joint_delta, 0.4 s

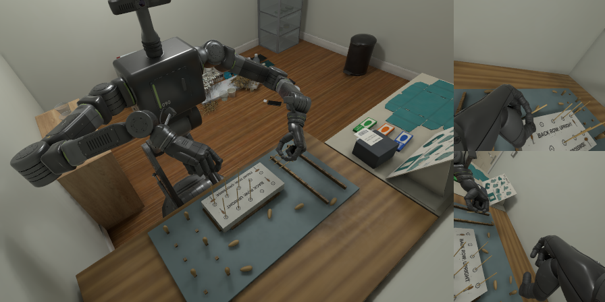R joints 99 53 -80 120 -115 59 -146, 490 -119 297, 33 5 -94, 74 61 29, 19, tips 16 23 106, 17 70 107, 6 44 74, -10 40 66, -21 39 59. L joints 34 51 -29 104 86 -48 42, 500 164 157, -7 -83 -56, -100 5 5, 0, tips 18 -39 105, 19 -52 107, 6 -45 64, -10 -41 58, -22 -41 52. Torso joints 303. Base. Camera 929 -308 878, -59 35 -72, 60 80 -10

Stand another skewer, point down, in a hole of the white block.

R500500500500500500500501t500500500i499500500m500500500r500500500l500500500 L422431551470628597407500t500498499i500503498r500501501l501501501 B500500500
